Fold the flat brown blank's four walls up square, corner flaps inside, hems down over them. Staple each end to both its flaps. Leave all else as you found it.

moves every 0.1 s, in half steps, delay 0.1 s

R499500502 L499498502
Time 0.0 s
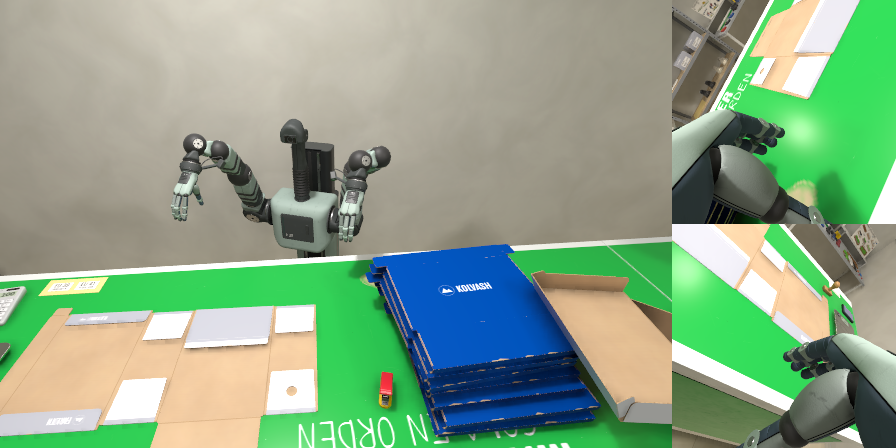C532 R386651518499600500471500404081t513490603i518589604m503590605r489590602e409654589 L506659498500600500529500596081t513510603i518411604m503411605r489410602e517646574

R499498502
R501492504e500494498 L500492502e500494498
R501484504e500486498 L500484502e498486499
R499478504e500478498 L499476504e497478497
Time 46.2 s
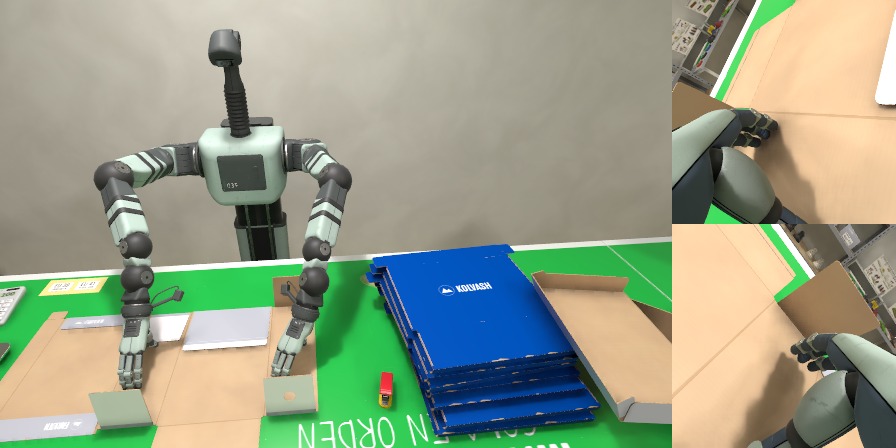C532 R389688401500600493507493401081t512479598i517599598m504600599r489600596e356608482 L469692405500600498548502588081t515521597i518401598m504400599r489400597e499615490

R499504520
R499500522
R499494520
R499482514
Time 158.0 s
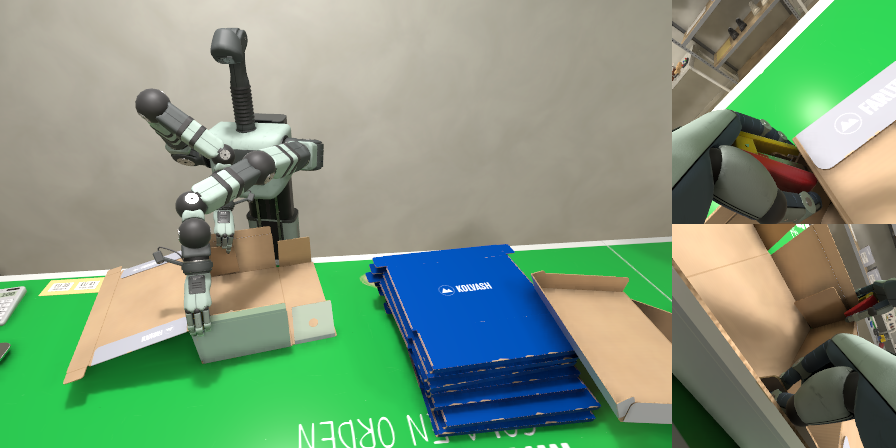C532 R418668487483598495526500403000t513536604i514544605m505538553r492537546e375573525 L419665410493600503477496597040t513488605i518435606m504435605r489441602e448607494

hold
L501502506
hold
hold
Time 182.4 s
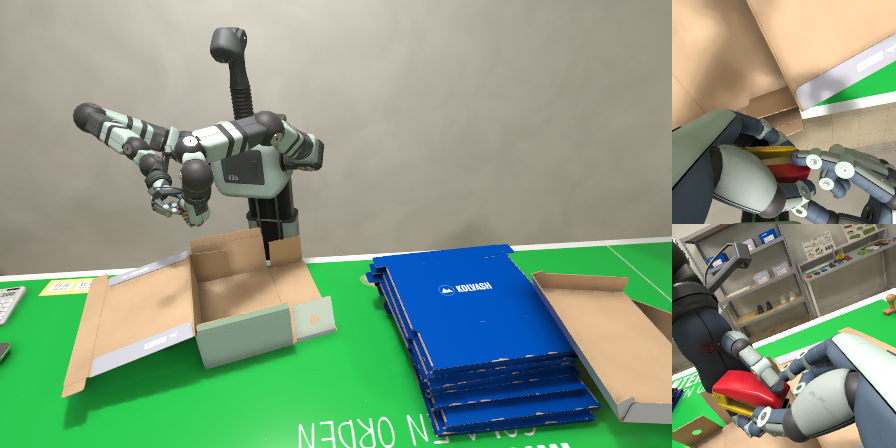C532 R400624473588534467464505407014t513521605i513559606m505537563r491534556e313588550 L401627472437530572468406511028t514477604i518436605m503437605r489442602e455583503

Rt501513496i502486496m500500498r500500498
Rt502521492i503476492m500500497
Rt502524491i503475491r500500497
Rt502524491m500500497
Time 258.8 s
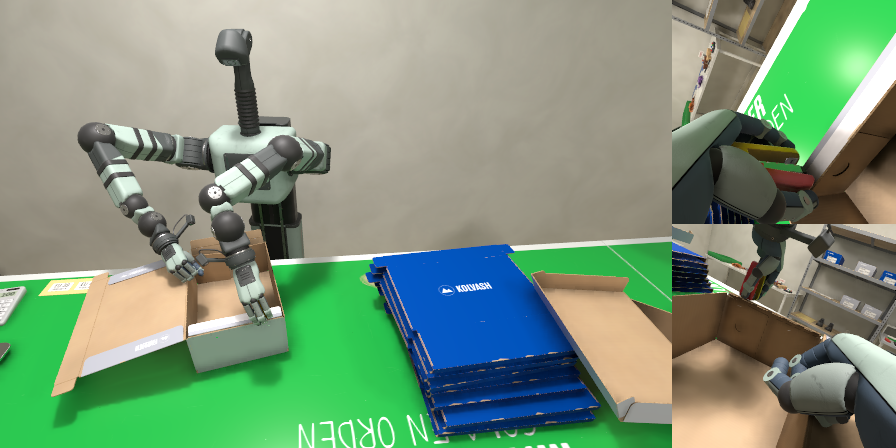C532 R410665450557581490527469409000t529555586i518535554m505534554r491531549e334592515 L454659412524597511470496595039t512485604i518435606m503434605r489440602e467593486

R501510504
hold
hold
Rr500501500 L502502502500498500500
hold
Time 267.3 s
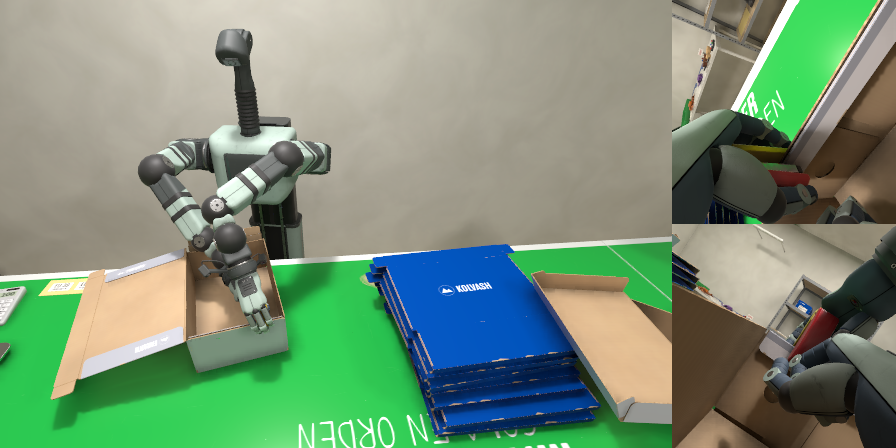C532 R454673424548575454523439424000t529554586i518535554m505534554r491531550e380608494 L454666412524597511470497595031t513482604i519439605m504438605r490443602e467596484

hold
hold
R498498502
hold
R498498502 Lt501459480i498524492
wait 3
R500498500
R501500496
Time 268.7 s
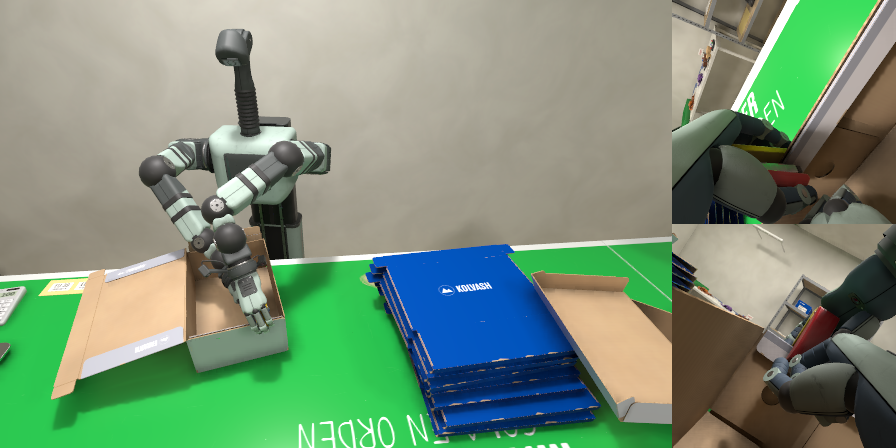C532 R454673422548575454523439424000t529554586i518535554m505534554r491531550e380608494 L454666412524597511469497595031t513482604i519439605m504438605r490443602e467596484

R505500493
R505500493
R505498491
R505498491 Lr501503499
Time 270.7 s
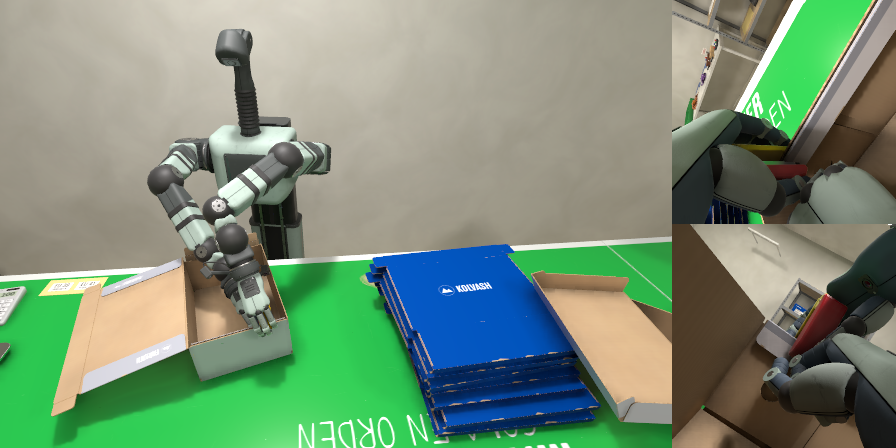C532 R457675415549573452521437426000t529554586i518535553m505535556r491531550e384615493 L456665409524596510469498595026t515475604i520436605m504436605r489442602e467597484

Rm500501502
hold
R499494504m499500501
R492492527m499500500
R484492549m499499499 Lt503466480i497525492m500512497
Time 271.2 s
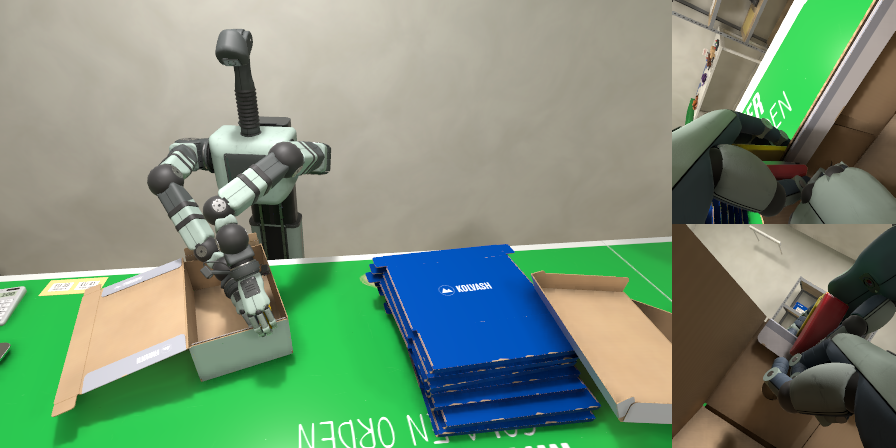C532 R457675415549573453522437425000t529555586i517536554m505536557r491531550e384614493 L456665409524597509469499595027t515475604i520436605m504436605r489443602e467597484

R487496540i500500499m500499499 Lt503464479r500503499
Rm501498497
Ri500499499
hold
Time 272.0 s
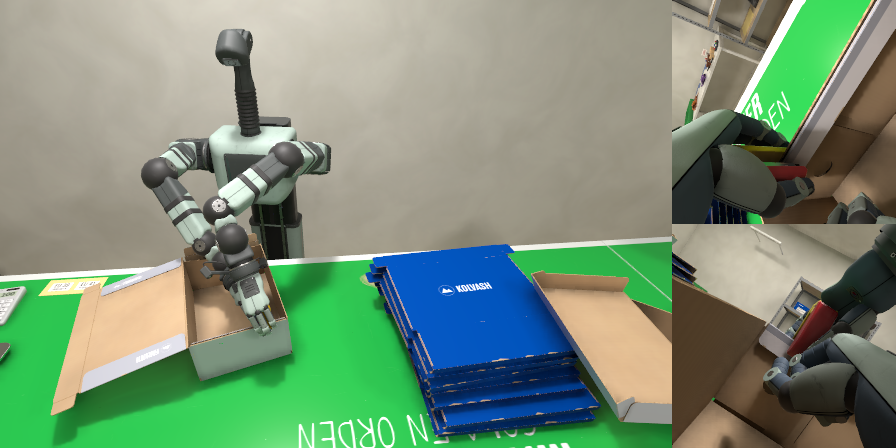C532 R454674422549574453522438425000t529555586i517536554m505534554r491531550e381610493 L456665410524597509469499595027t514476604i517437605m504436605r489443602e468597484

Lt502478491i500514497m500506498r500502500
Lt500498500i500501500m500501500r500501500
Lt500501500i500499500m500499500r500499500
hold
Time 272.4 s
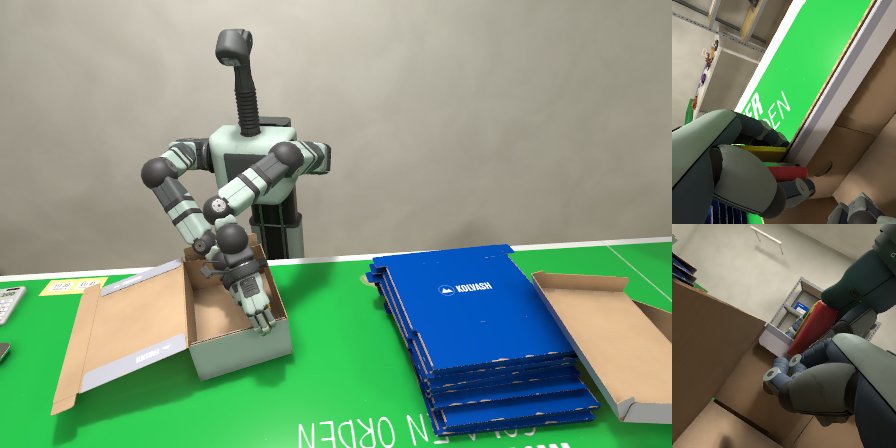C532 R454674422549574453522438425000t529555586i517536554m505534554r491531550e381610493 L456665410524597510469498595034t514481605i517435605m503435605r489442603e467597484

Lt500496499i500501500m500500499r500499499
Lt500496499i500501500
Lt500498499i499498500m500498500r500497500
Lt500497499
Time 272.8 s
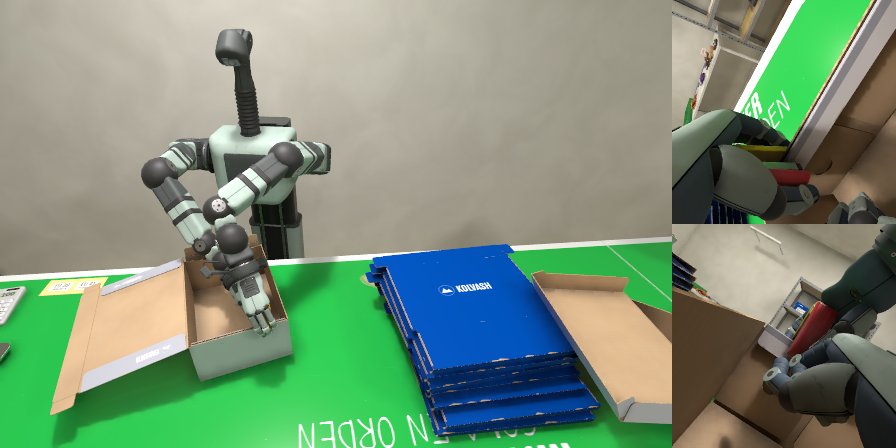C532 R454674422549574453522438425000t529555586i517536554m505534554r491531550e381610493 L456665410524597510469498595037t514482605i517433605m503433605r488440602e467597484

Lr501497500
Lt498498500i501501500
Lm500501500
Lt499498500
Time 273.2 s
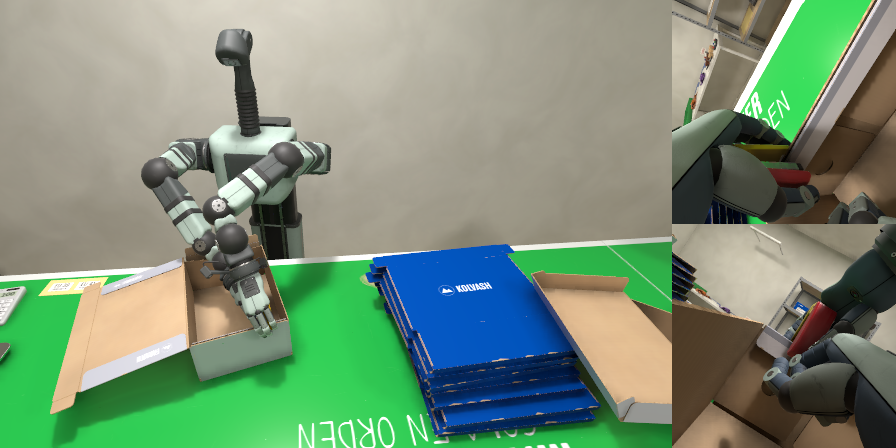C532 R455674422549574453522438425000t529555586i517536554m505534554r491531550e381610493 L456665410524597510469498595040t514483605i517431605m503431605r489438602e467597484

hold
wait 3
L499498506
hold
hold
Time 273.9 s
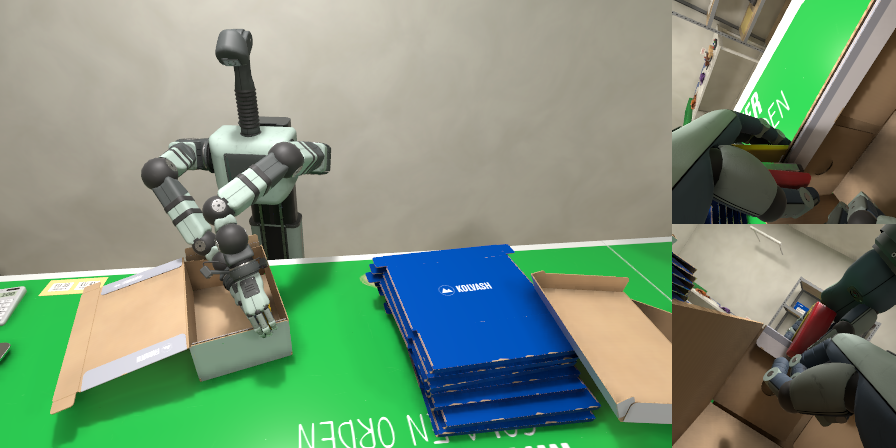C532 R454674422549574453522438425000t529555586i517536554m505534554r491531550e381610493 L455665410524597510469498595040t513484605i518431605m503431605r489437602e467597484

hold
R483456508 L501484504
R465414513 L501468504
R458400516 L499460506
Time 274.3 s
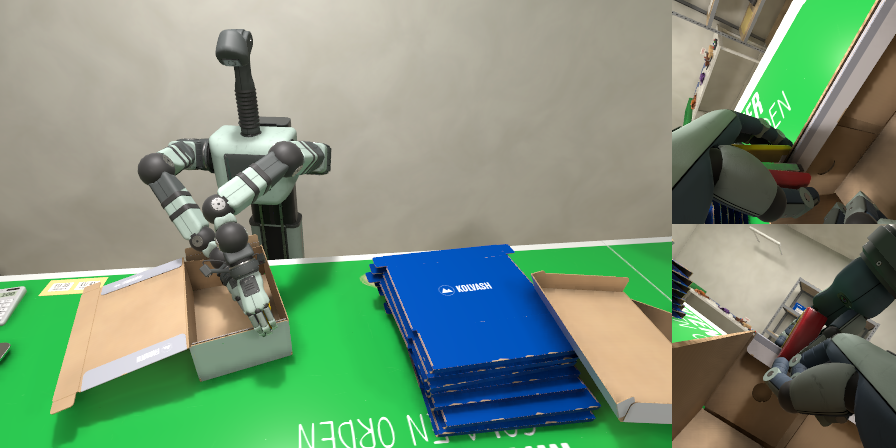C532 R451665423549574453522438425000t529555586i517536554m505534554r491531550e377602495 L456662410524597510469498595040t513484605i518431605m503431605r489437602e467595485

R462410515 L497458508
R477442509 L499442506
L500426502e478478519
L500450502
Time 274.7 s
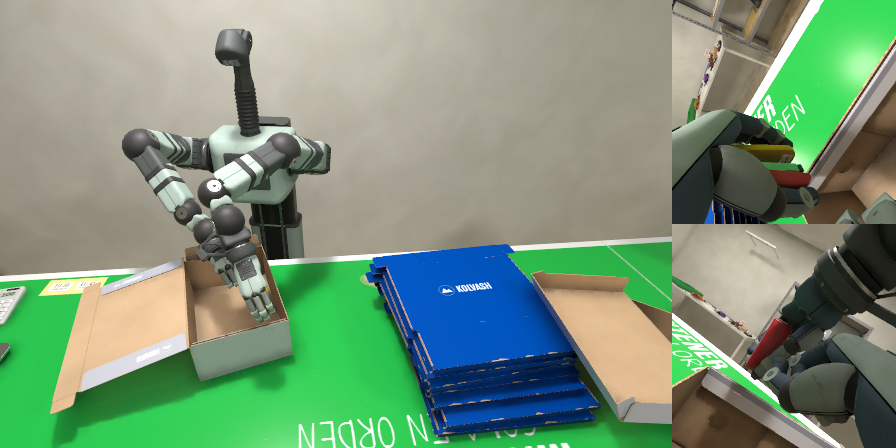C532 R446653425549574453522438425000t529555586i517536554m505534554r491531550e371592499 L455652410524597510469498595040t513484605i518431605m503431605r489437602e466592487

hold
L501498504
hold
Lt501496499i500502500m500502500r500501500
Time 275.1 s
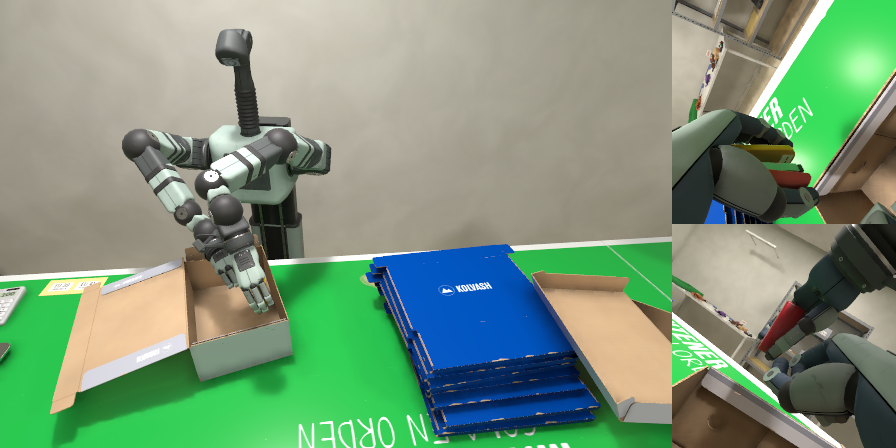C532 R446653425549574453522438425000t529555586i517536554m505534554r491531550e371592499 L455647410524596510468498595040t513484605i518431605m503431605r489437602e464589489

Lt501491499i500505500m500503500
Lt502489498i500506500m500504500
Li500506499
Lt500491498i500506499m500504499r500502500
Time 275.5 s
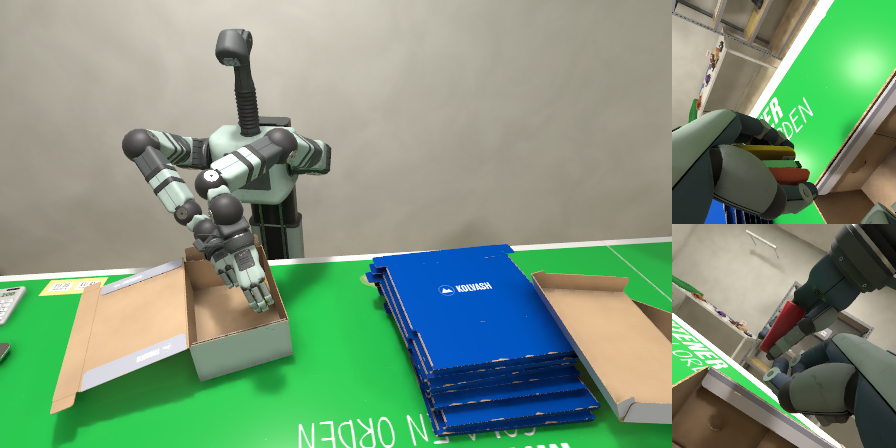C532 R446653425549574453522438425000t529555586i517536554m505534554r491531550e371592499 L455647410524596510468498595032t515478604i518434605m503434605r489438602e464589489

Lr500503500
Lt500492498i500505499r500501500
R497494504502500498500 L499498506500500502500m500502500
R478480517511504492500 L488492518504496514500i499505499
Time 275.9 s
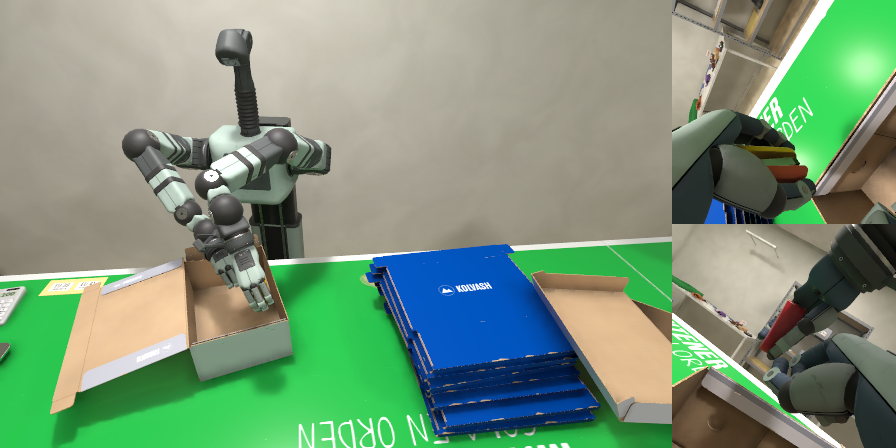C532 R446653425549574453522438425000t529555586i517536554m505534554r491531550e371592499 L455647410524596510468498595029t515477604i518436605m503436605r489440602e464589489

R460466532520508487500 L476484531509490523500e503484508
R449460541526510482500 L471482538512486527500r500501500e501482510
R445458542526510480500 L469482538514486528500i500505500e501488508
R445458540526510480500 L471484536514486528500e505492505
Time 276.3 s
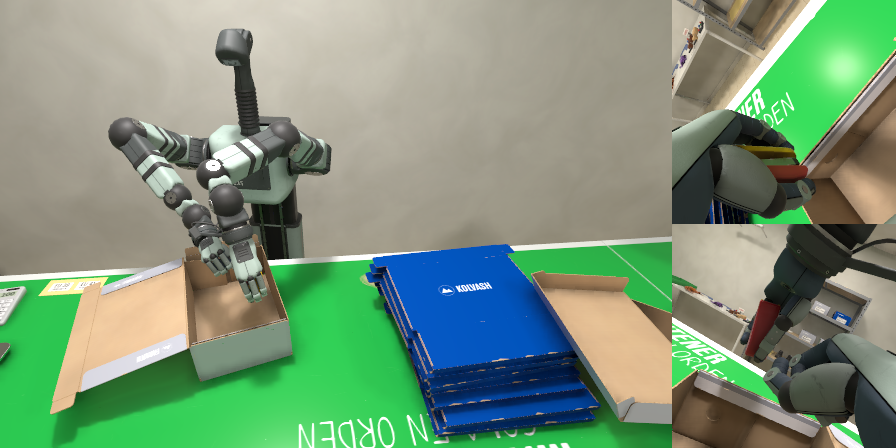C532 R437646432554575462510448415000t529555586i517536554m505534554r491531550e362586504 L450645416506598518462485592029t515477604i517436605m503436605r489440602e466585490

R445458540526510480500 L473484536516486526500e507492505
R443456542523508479500 L473484536516486526500e505490505
R442454546523508479500 L471484538518486526500e506494503
R436450549523510479500 L471484538518486526500e504496501
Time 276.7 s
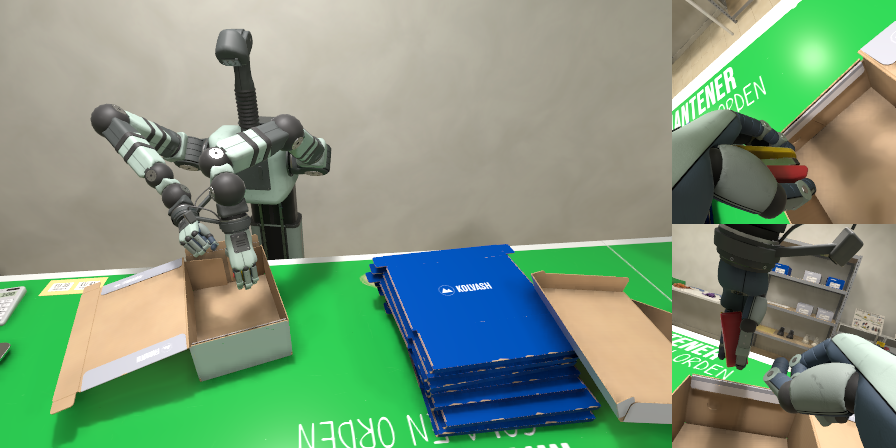C532 R425637441564571471497465407000t529555586i517536554m505534554r491531550e348580514 L442642424484594530458466584029t515477604i517436605m503436605r489440602e468582492

R434448551523510479500 L471484538519484524500t499492498m500502500e504494503
R434448553521510479500 L471486540521486523500e502498502
R432448551519510479500 L471484538519486522500
R432448551518512481500 L471486538521486521500
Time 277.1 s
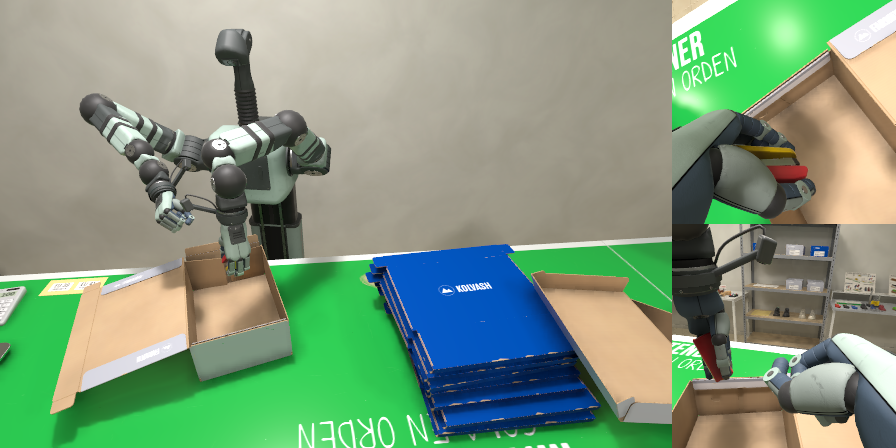C532 R411625452573564477485482403000t529555586i517536554m505534554r491531550e332576531 L435638432464584540456447573029t514477604i517436605m503436605r489440602e470580493

R435446553516514482500 L469486538523486521500e506500497
R435448555516516484500e446528576 L469486538525486519500e506500497
R440452552514516486500e447546560 L471484540525486519500e506500499
R464470531509512491500e470534532 L469486540524486517500e508504497
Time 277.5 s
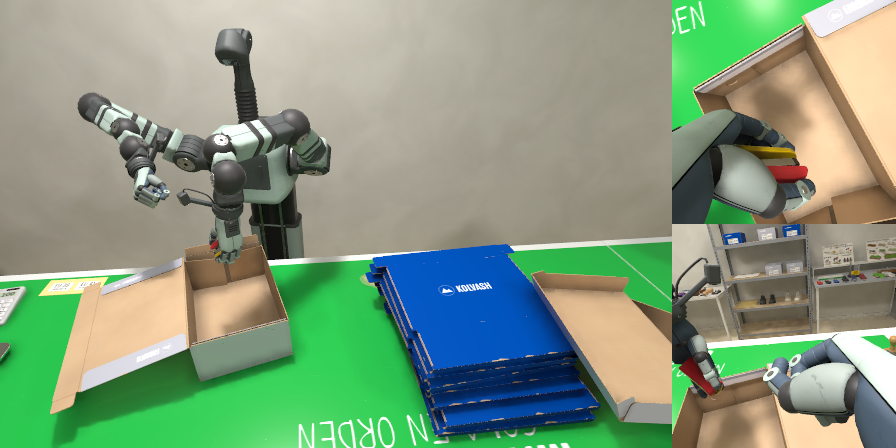C532 R396614464579556475472497404000t529555586i517535554m505534554r491531550e319580549 L427635441447570548458429556029t514477604i517436605m503436605r489440602e472579493

R491490509 L469486538526488517500e505506495
R504498499 L471488538528488516500e501510492
L471488538528488514500e505510491
L467486543530490514500e505508493
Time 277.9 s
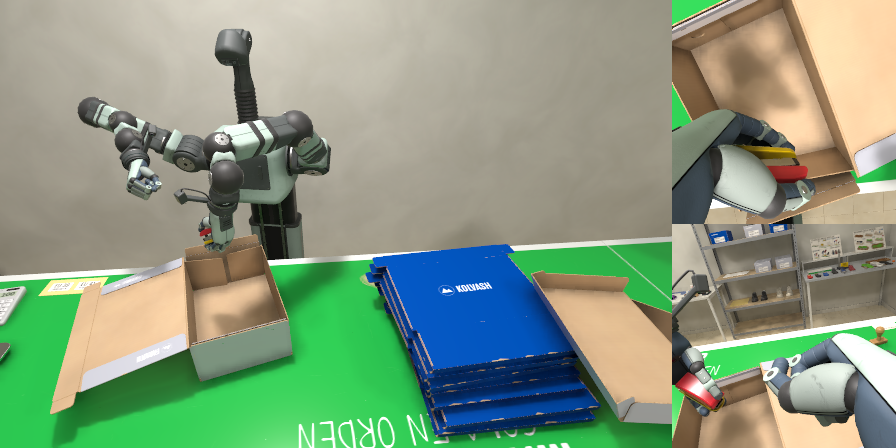C532 R393611466580554474469500405000t529555586i517536554m505534554r491531550e315584554 L419631449434552555463415536029t514477604i517436605m503436605r489440602e474580492

L464484545530492512500
L464484545530492510500
L467486541529492508500e505514489
L483492524519496506500
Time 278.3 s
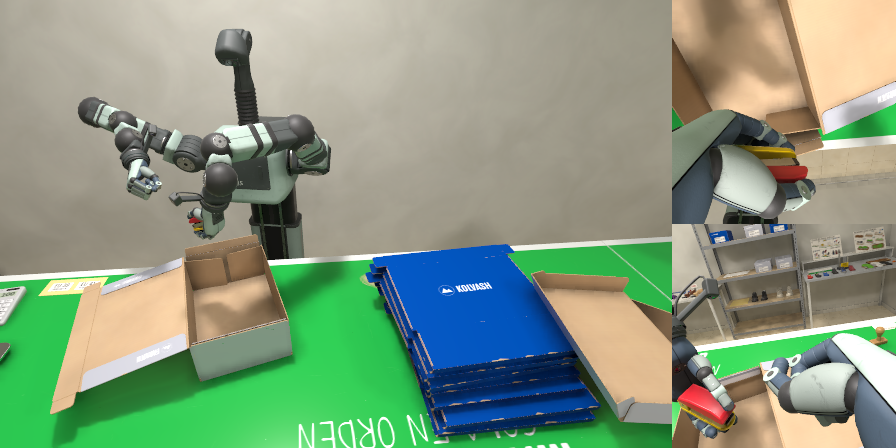C532 R393611466580554474469500405000t529555586i517536554m505534554r491531550e315585554 L410628459427533559468406513029t514477604i517436605m503436605r489440602e475582491

L497496510
hold
hold
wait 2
R504498503 L504500503
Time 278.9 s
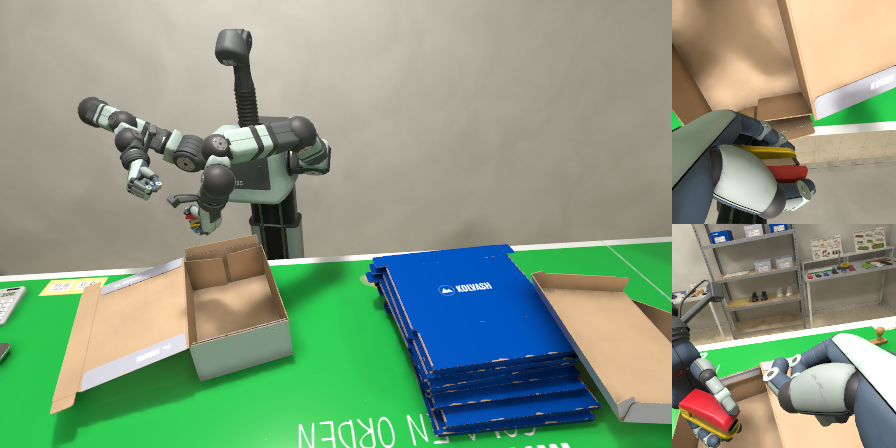C532 R393611466580554474469500405000t529555586i517535554m505534554r491531550e315584554 L408627461425528560470405507029t514477604i517436605m503436605r489440602e477583490

L506502501r501501500
hold
hold
hold
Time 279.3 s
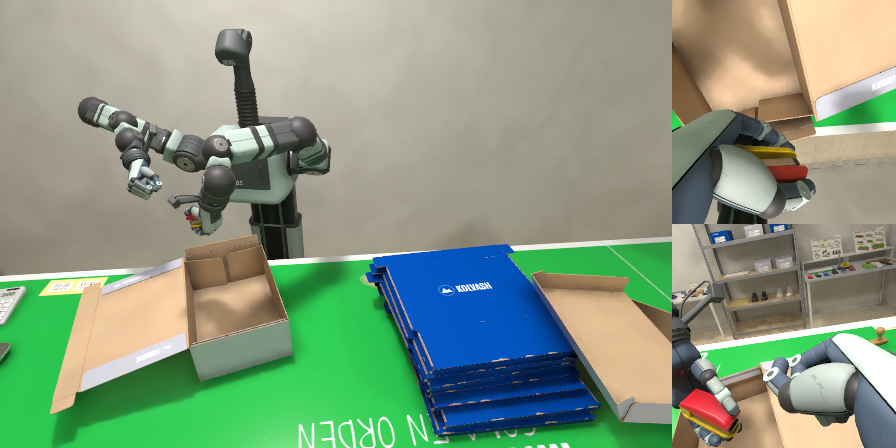C532 R393611466580554474469500405000t529555586i517535554m505534554r491531550e315584554 L409627461425528560470405507029t514477604i517436605m503436605r490440602e477583490

Rt500499501i500498503
Rt499490508i500495520m500500501
Rt497471518i500510543m500501504r500501502
Rt492450518i498542548m500502506r500501503
Rt486450509i498552532m500501505r500501504
Rt487465500i497541507m500502505r500501504
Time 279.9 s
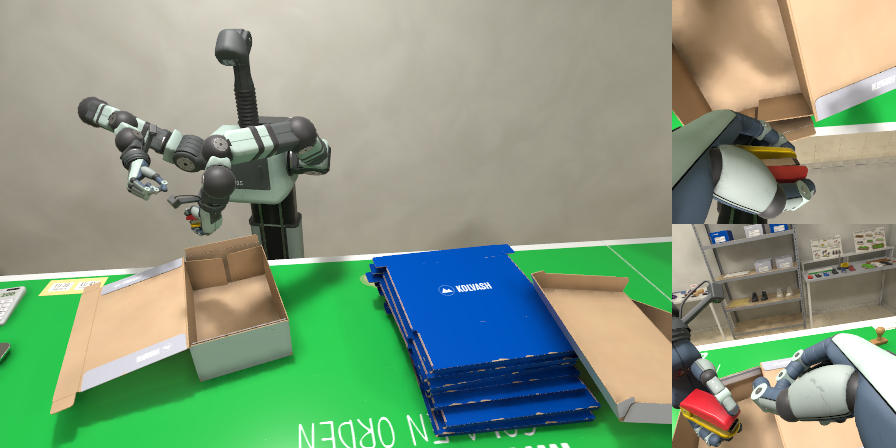C532 R393611466580554474469500405016t525518607i517557605m505535558r491532552e315584554 L409627461425528560470405507029t514477604i517436605m503436605r490440602e477583490

Rt491480496i497519497r500502503
Ri498510497
hold
hold
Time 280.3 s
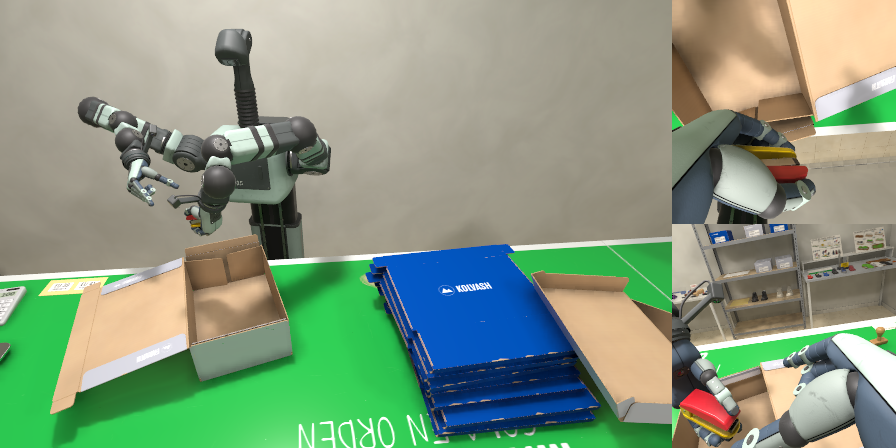C532 R393611466580554474469500405059t513490603i513586605m505536562r491534555e315584554 L409627461426528560470405507029t514477604i517436605m503436605r490440602e477583490

Lt499493499i500505499r500502499
Rt499505501i499499500
R514510500499500492500t499509501i499496501 Lt499492498i500506499m500503499
R528528498496498482500t500511501i500493501
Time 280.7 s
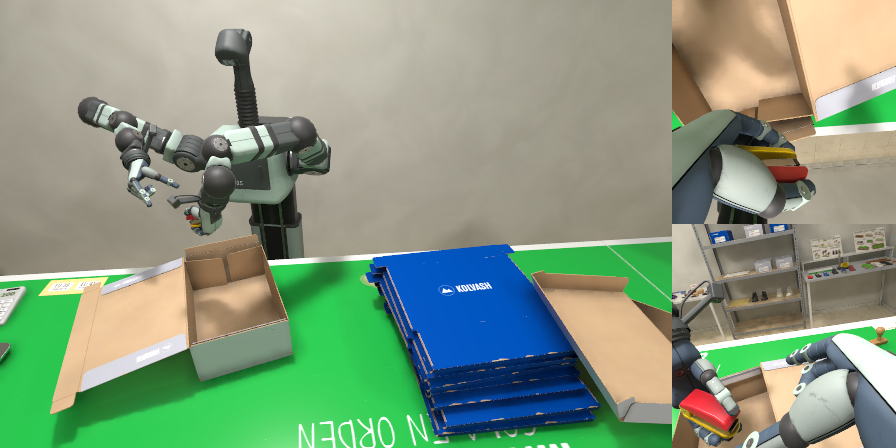C532 R393611466580554474469500405060t513490603i513589604m505536562r491534555e315584554 L409627461426528560470405507029t514478604i517437605m503436605r490441602e477583490

R534538497495498476500t500511500i500491501
R534540497497500476500t500511500i500490500
R530530498498500482500t500505500i500490500
R528516498t500506500i500495500
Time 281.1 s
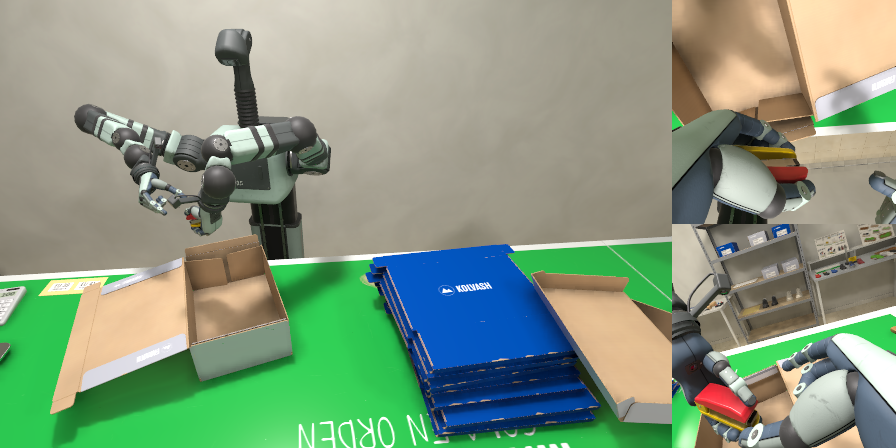C532 R399618465588540474470503405040t513504604i513578605m505536562r491534555e314589548 L409627460425528560470405507028t514478604i517437605m503436605r490441601e477583490

R528510498i500494500
R528508496t500505500
R527508494t500499500i500499500
R526508495t500501500i500498500
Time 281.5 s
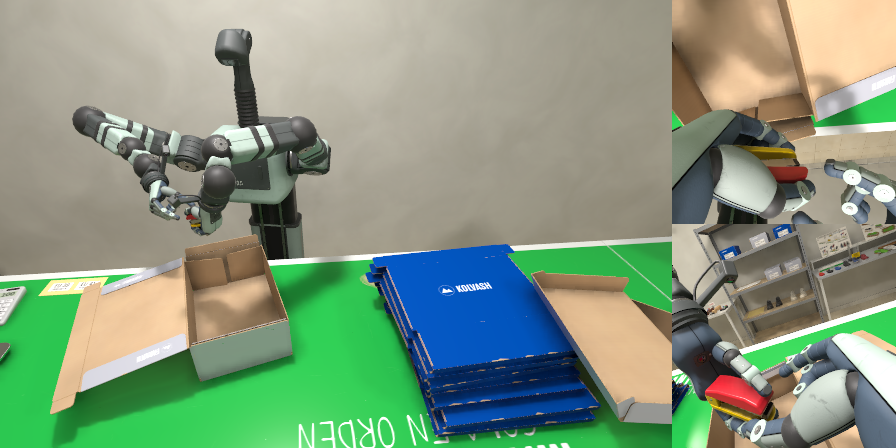C532 R405621464589537474470503405031t513510604i513570605m505536562r491534555e316588543 L409627461425528560470405507028t514478604i517437605m503436605r490441601e477583490

R518506498t500499500i500499500 Lt501491498r500500501
hold
hold
R500498502t500501500i500499500 Lr500502499
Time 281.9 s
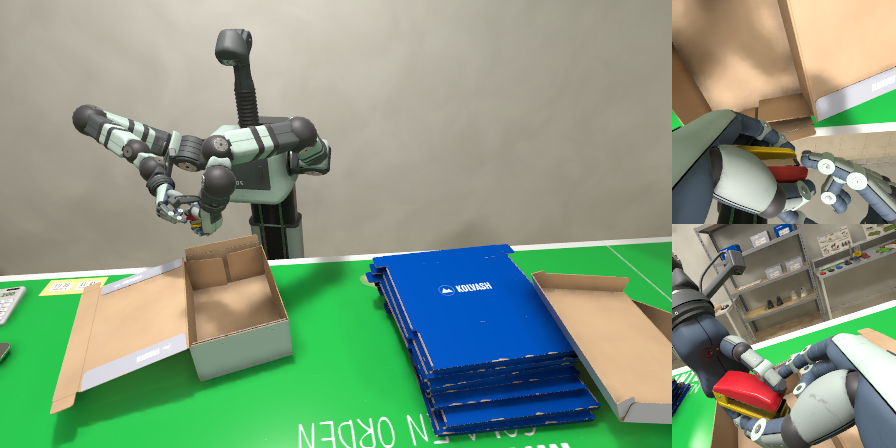C532 R408623463589537474470503405030t513510604i513569605m505536562r491534555e319586539 L409627460425528560470405507028t514477604i517437605m503436605r490440602e477583490

R500498500t500504500i500496500
Rt500505500i500495500
R502498500t500505500i500495500
Rt500504500i500495500
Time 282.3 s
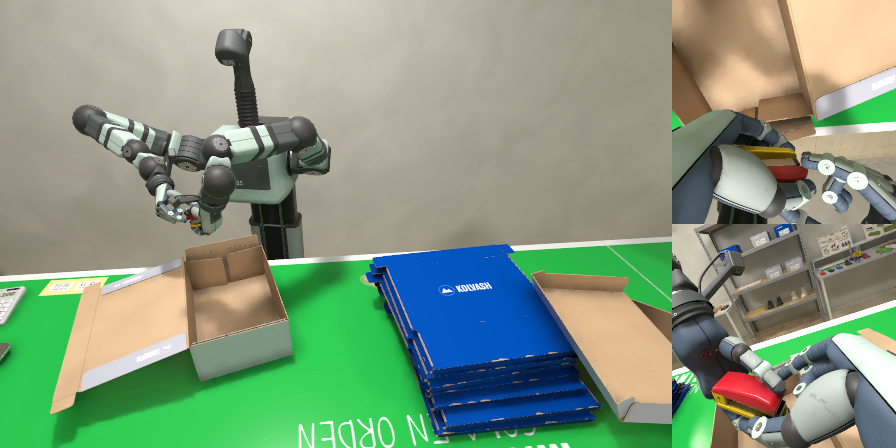C532 R408623463589537474470503405026t513513604i513565605m505536562r491534555e319586539 L409627461425528560470405507028t515477604i517437605m503437605r489442602e477583490

Rt500504500i500495500
Rt500504500i500496500
Rt500504500i500495500
Rt500504500i500496500
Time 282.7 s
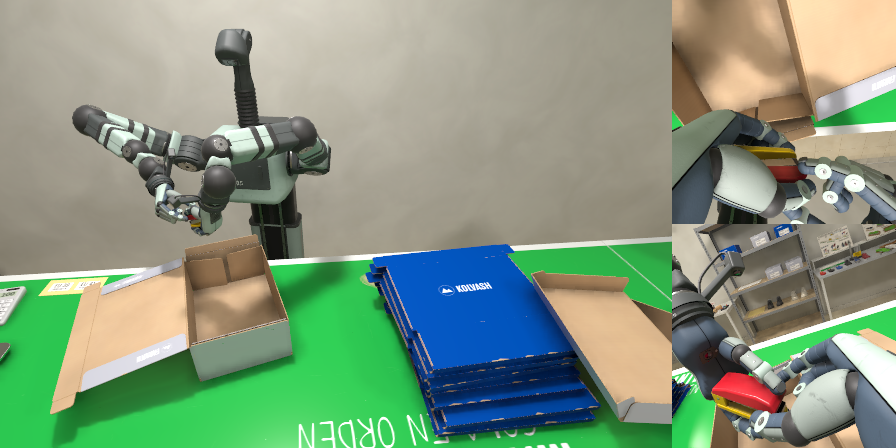C532 R408623463589537474470503405018t513518605i513560605m505536562r491534555e319586539 L409627461425528560470405507028t515477604i517437605m503437605r489442602e477583490

Rt500504500i500495500
Rt500504500i500501500
Rt500504500i500501500
Rt499500500i500498500
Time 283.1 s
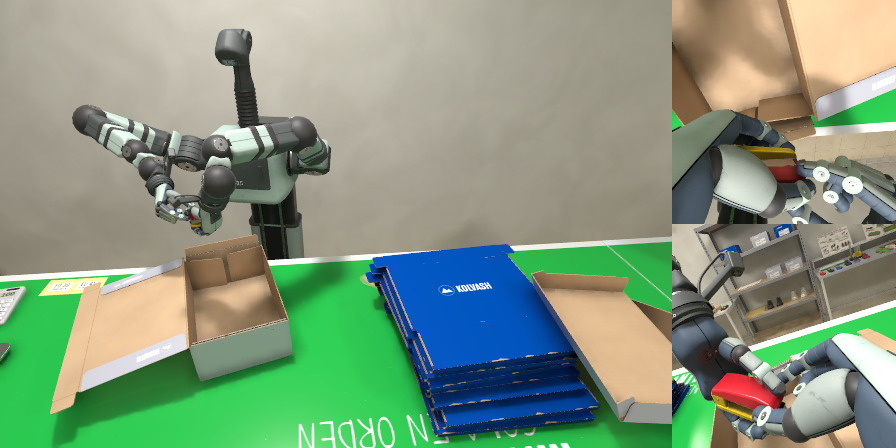C532 R408623462589537473470503405013t513522605i513558606m505536562r491534555e319586539 L409627461426528560470405507028t515477604i517437605m503437605r489442602e477583490

Rt500508498i501488497m500500499r500500499
Rt501513496i502483495m500500497r500500497
Rt501510497i502487496
Rt501511497i502487497m500500497
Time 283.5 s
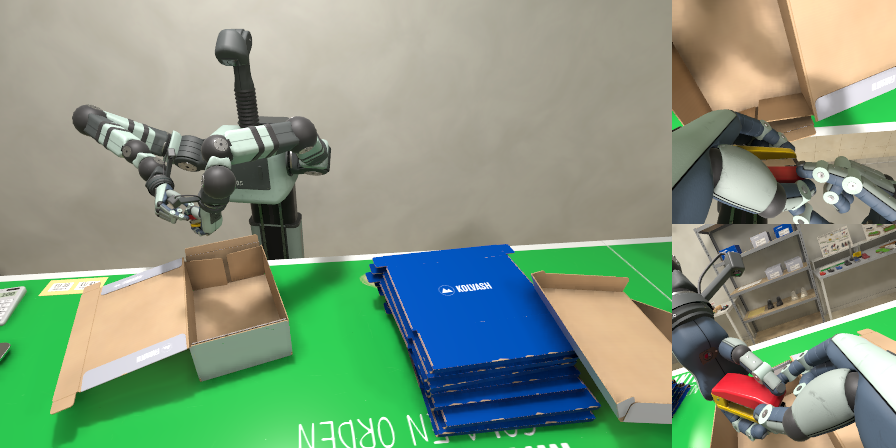C532 R408623462589537473470503405010t513524604i513556605m505536560r491534554e319586539 L409627461426528560470405507028t514477604i517437605m503436605r489442602e477583490

Rm500500497r500500498
Rt501512496i501487496r500500498
Rt501513496i501486495m500500497r500500498 Lt500494499i499504500r501500500
Ri502485495r500500498 Lt500498500i500501500m500501500r501500500
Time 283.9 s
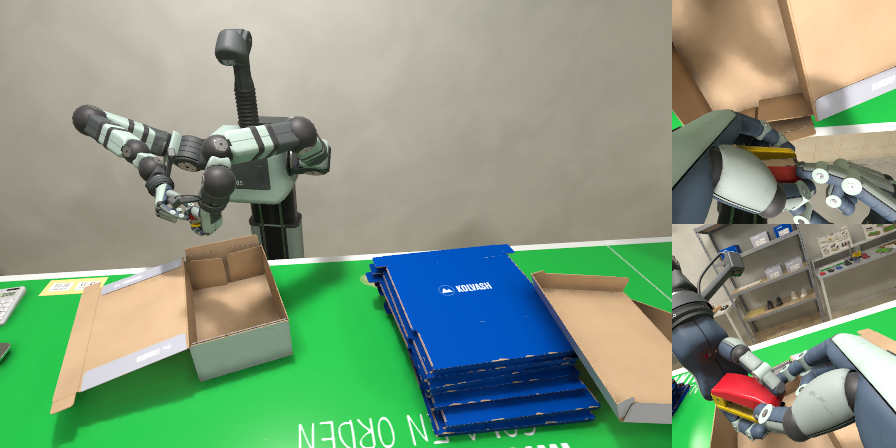C532 R408623462589537473470503405010t513524604i513556605m505537557r491534551e319586539 L409627461425528560470405507028t514477604i517437605m503436605r489442602e477583490

Rt501514496m500500498r500501498 Lt500501500i501500500m500499500r500499500
Rm500500498r500501498 Li500499500
Rt501515496i501484495r500501498 Lt500501500m500499500r500499500
Rm500501498r500501498 Li500499500m500499500r500499500
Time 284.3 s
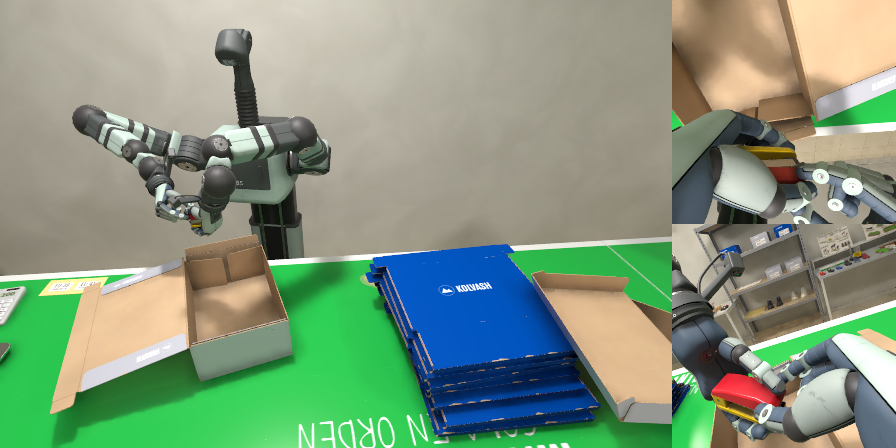C532 R408623462589537473470503405010t513524604i514556605m505537555r491535549e319586539 L409627461425528560470405507032t514479605i518435606m503435605r489440602e477583490

Rt501516495i502483495 Lt500503500i500497500m500497500r500497500
Rt502518494i503482494r500501499 Lt500510500i500494500m500493500r500491500
Rt502520493i503480493 Lt499513500i500490500m500489500r500488500
Rt502522492i504477491 Lt499514500i500487499m500486499r501485500
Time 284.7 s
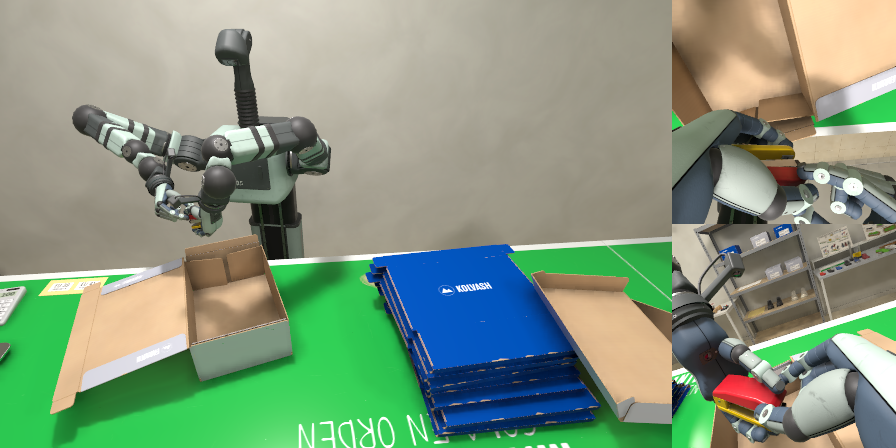C532 R408623462589537473470503405010t513524604i512555605m505538553r491536547e319586539 L409627460425528560470405507045t514485605i517428606m503428605r489433602e477583490

Rt503524491i505476490 Lt499510500i500489499m500488499r501485499
Lm500497500r501488498
Li500502500m500503500
L506504503i500506501m500505501r500498500
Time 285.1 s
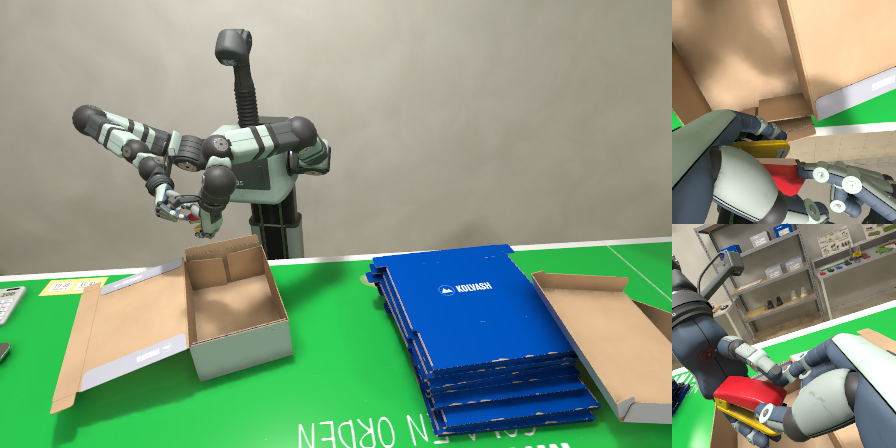C532 R408623463589537474470503405010t513524604i512555605m505538553r491536547e319586539 L409627460425528560470405507068t513497605i517416605m503416605r490417601e477583490

L508508501i500506501r500501501
L508506501i500504500m500503500r499505501
L504502501r499507501
hold
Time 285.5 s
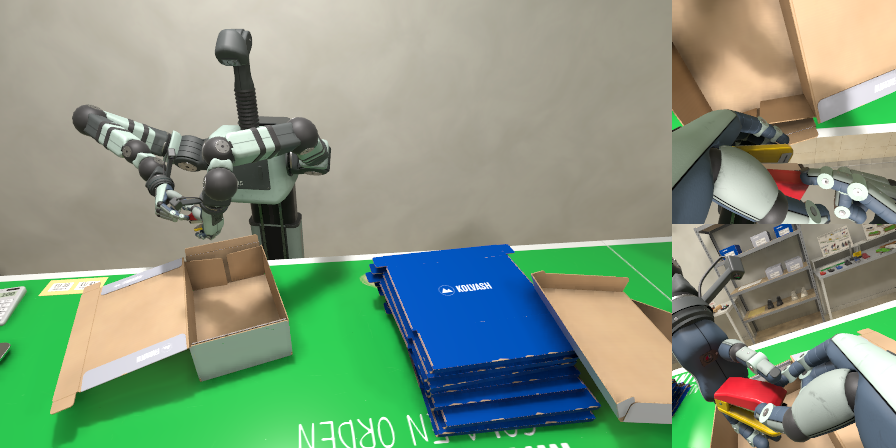C532 R408623463589537474470503405010t513524604i512555605m505538553r491536547e319586539 L410628460426528560470405507063t513498605i517423606m503422605r490417601e478584490

Lm500501500
L503500504500496500500i500502500m500502500r500502500
L505502505498486500500t500499500m500501500r500503500
L509502507494476499500t500495500i500504500m500502500e565518489
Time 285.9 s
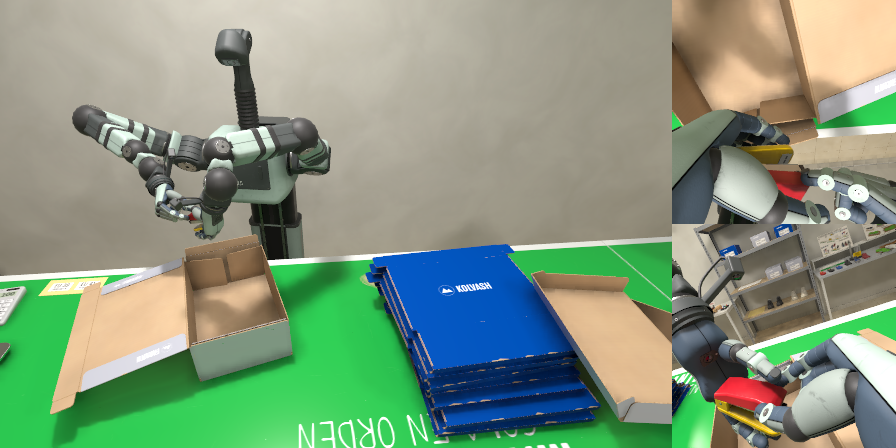C532 R408623463589537474470503405010t513524604i513555605m505538553r491536547e319586539 L409628460425528560470405507062t513498605i517424605m503423605r489422602e478584489

L511502509492472497500t500498500i500501500e574516494
L509500509492472499500t500498500i500502500m500502500e564516497
L505500509494472499500t500501500i500499500m500501500e552518499
L503500508494474499500
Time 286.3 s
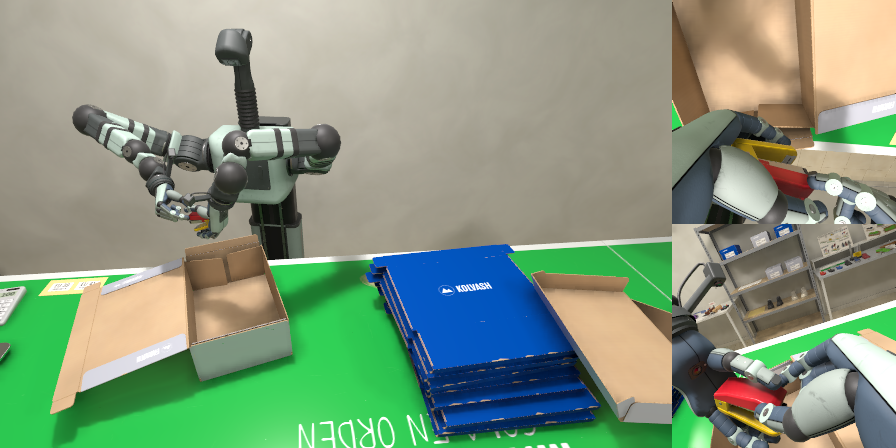C532 R409623463589537474470503405010t513524604i513555605m505538553r491536547e319586539 L411629461414532540468406506056t513495605i517427605m503426605r489425602e496589488

R500500502 L503500504496484499500
hold
hold
L501500504t500499500i500503500m500502500r500502500
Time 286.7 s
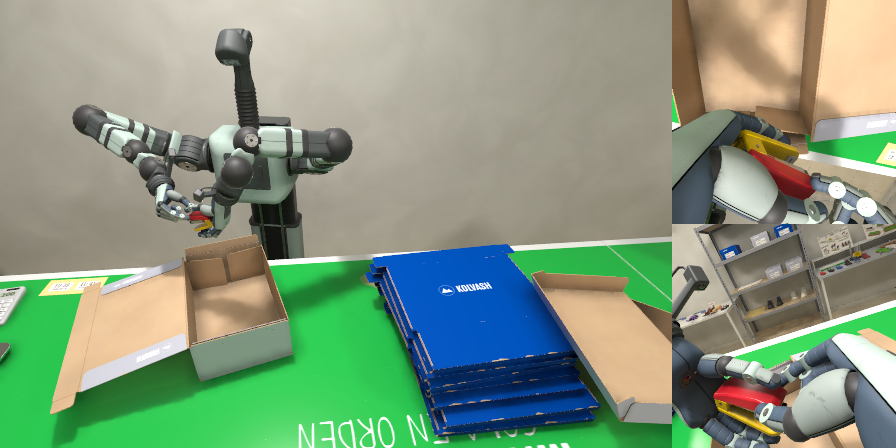C532 R408623463589537474470503405010t513524604i513555605m505538553r491536547e319586539 L411629461411533530467406505057t513496605i517426605m503426605r489425602e499590488

Lt500496500i500506500m500506500r500506500
Lt500493500i500509500m500509500r500509500
Lt500490500i500505500m500505500r500505500
Lt500492500i500505500m500505500r500505500
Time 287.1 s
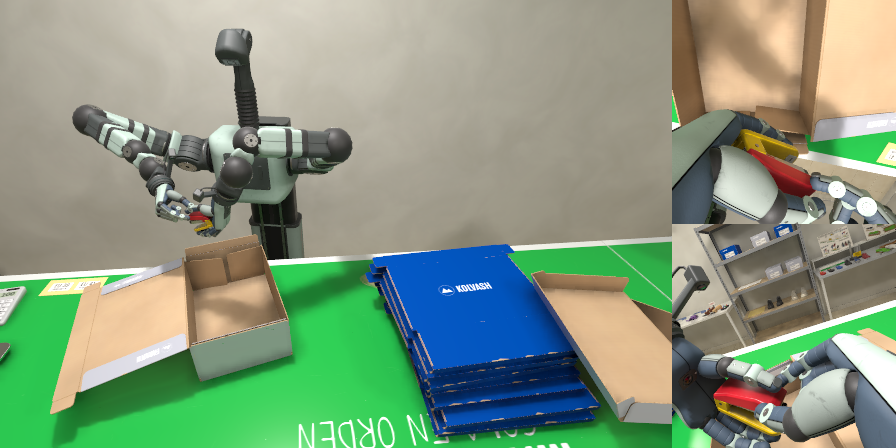C532 R408623463589537474470503405010t513524604i513555605m505538553r491536547e319586539 L410629461411534530466406505046t513491605i517433605m503432605r489432602e499590488

Lt500502500i501500500m500499500r500505500
Lt500499500i500502500m500501500r500506500
Lt500496499i500502500m500501500
Li500504500m500503500
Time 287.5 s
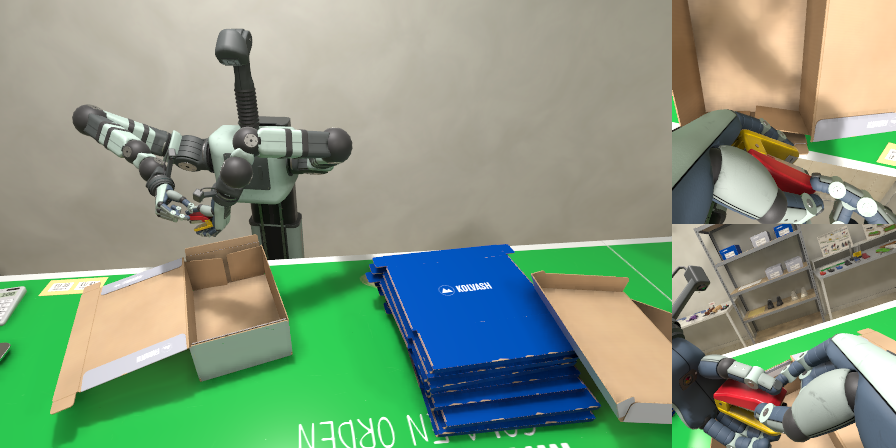C532 R408623462589537474470503405010t513524604i513555605m505538553r491536547e319586539 L410629461411534530466406505044t513489605i518434605m503433605r489437602e499590488

Lt500494500i500504500m500503500r500502500
Lt500494500i500504500m500503500r500502500
Li500504499r500503500
Lt500493499i500504499m500503499r500503500
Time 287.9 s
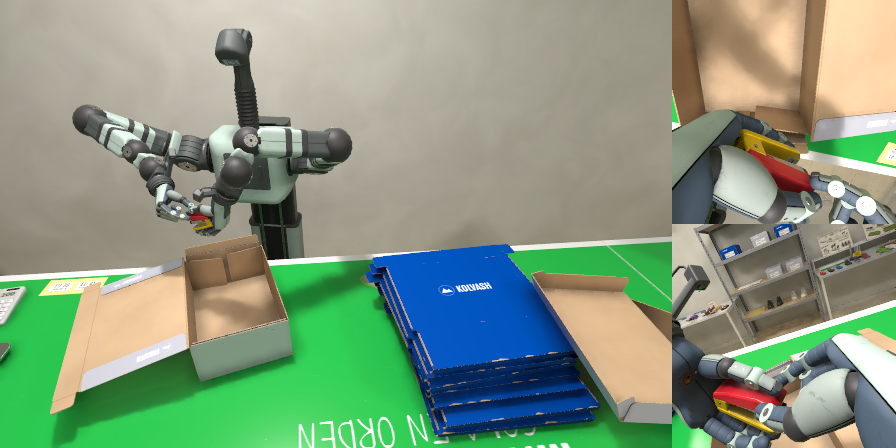C532 R408623463589537474470503405010t513524604i513555605m505538553r491536547e319586539 L410629461411534530466406505039t513487605i518436605m503436605r489440602e499590488

hold
Li500503500
hold
Rt501514496i502486496 Lt500490499i500504500m500502500
